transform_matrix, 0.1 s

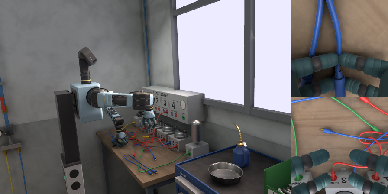R 398 -201 200, -1 0 -100, 1 100 0, 23, tips 18 -20 109, 19 20 109, -19 20 109, -19 -20 109. L 290 119 -10, 2 1 -100, 66 -76 0, 0, tips 19 5 108, 19 -8 107, -19 -12 107, -19 12 107. Base. Camera -234 -1498 674, 42 89 -17, 89 -44 -7
right matrix: -1.000 0.006 -0.010 0.398 0.007 1.000 -0.002 -0.201 0.010 -0.002 -1.000 0.200; gripper: 0.023; thumb: 0.018 -0.020 0.109; index: 0.019 0.020 0.109; middle: -0.019 0.020 0.109; ring: -0.019 -0.020 0.109
left matrix: 0.755 0.655 0.016 0.290 0.655 -0.755 0.012 0.119 0.020 0.001 -1.000 -0.010; gripper: 0.000; thumb: 0.019 0.005 0.108; index: 0.019 -0.008 0.107; middle: -0.019 -0.012 0.107; ring: -0.019 0.012 0.107
base: 0.000 0.000 0.000

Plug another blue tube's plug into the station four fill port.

right matrix: -1.000 0.007 -0.010 0.398 0.007 1.000 -0.004 -0.201 0.010 -0.004 -1.000 0.200; middle: -0.019 0.019 0.109
left matrix: 0.755 0.655 0.015 0.290 0.655 -0.755 0.011 0.119 0.019 0.001 -1.000 -0.011; thumb: 0.019 -0.011 0.091; index: 0.019 0.015 0.081; middle: -0.019 0.011 0.083; ring: -0.019 -0.010 0.083
